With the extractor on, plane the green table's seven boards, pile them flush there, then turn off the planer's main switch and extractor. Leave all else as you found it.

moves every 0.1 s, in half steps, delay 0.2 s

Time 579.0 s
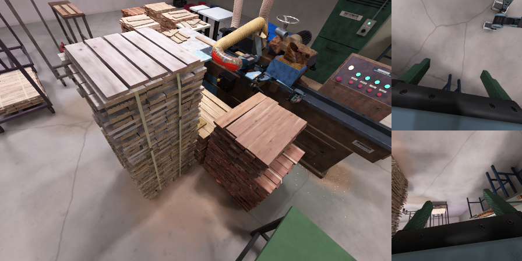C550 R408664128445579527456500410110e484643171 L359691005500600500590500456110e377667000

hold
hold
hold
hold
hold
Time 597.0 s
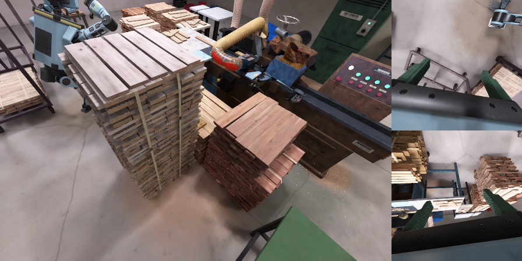C550 R283664755531579553414500551110e320643679 L165691814500600500449500414110e095667805

B549537500
B547535500
B546534500
B544533500
B541531500
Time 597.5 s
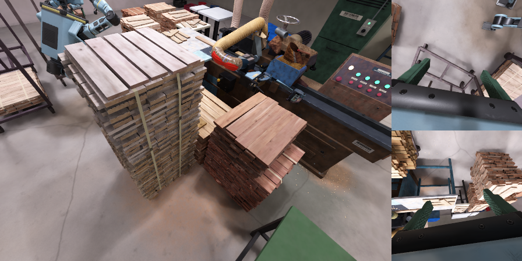C550 R280664788531579553414500551110e316643712 L161691847500600500449500414110e092667837

B538529500
B536527500
B534525500
B531523500
B528521500
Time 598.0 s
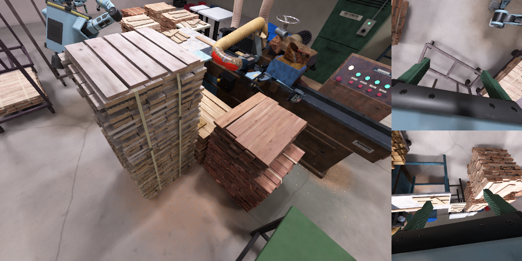C550 R277664814531579553414500551110e314643738 L158690873500600500449500414110e089667863

B525518500
B521516500
B518514500
B515512500
B512509501
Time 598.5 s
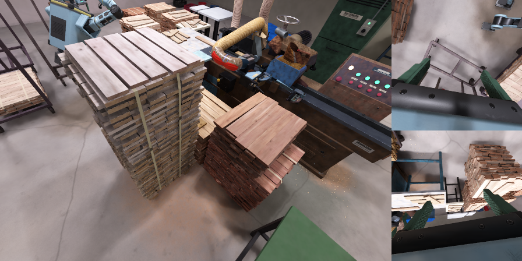C550 R275664831531579553414500551110e312643754 L157691890500600500449500414110e087667879

B509506501
B505503500
hold
hold
hold
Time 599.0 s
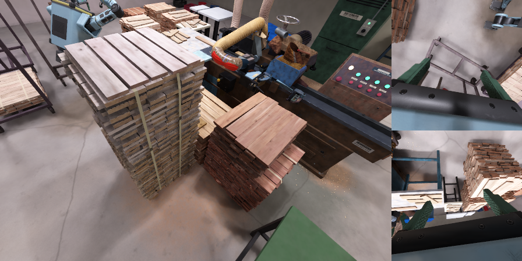C550 R274664838531579553414500551110e312643759 L156691897500600500449500414110e087667884

hold
hold
hold
hold
hold
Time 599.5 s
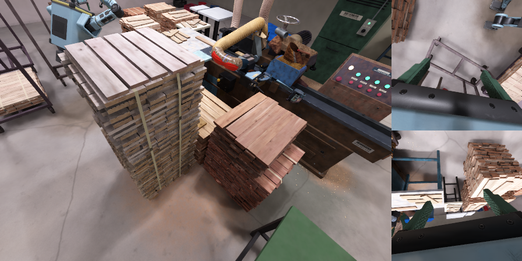C550 R274664837531579553414500551110e312643758 L156691896500600500449500414110e087667884

hold
hold
B502498501
B505495502
B508492502
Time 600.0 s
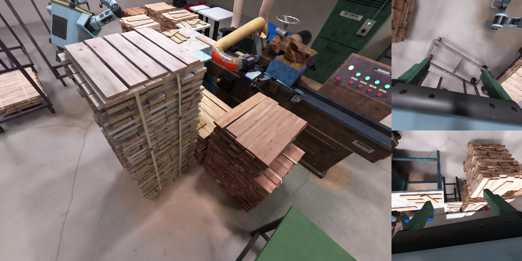C550 R274664837531579553414500551110e312643759 L156690896500600500449500414110e087667884

B510490503
B513488504
B516485505
B518482506
B520480506
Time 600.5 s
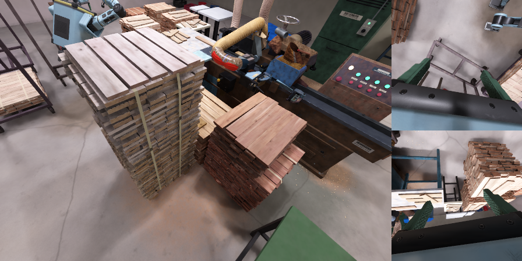C550 R280664840531579553413500550110e320643763 L161690898500600500450500413110e093667885

B523478507
B525476508
B527475509
B529473509
B531470509
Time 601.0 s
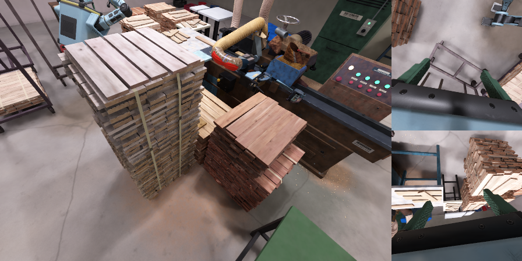C550 R295664848529579554412500548110e337643772 L174691902500600500453500412110e107667887

B533468510
B535467511
B536466512
B537465512
B539464512
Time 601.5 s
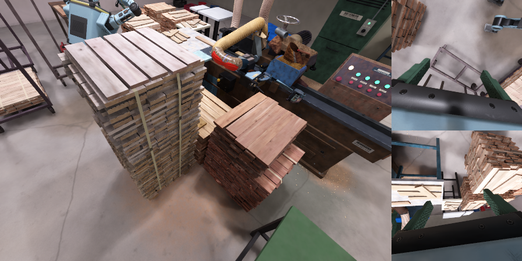C550 R315664859527579555410500544110e360643785 L192690909500600500456500410110e126667892

B540463512
B541461512
B541461513
B542461513
B542460513
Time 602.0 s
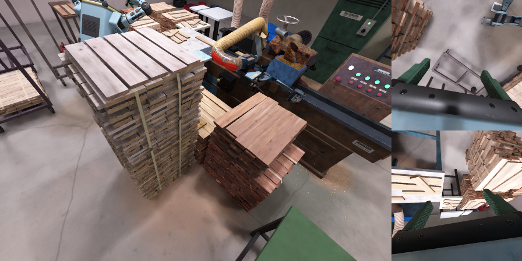C550 R338664874525579556408500540110e388643802 L214691918500600500460500408110e149667898

B542460513
B542460513
B542460513
B542461513
B541462513
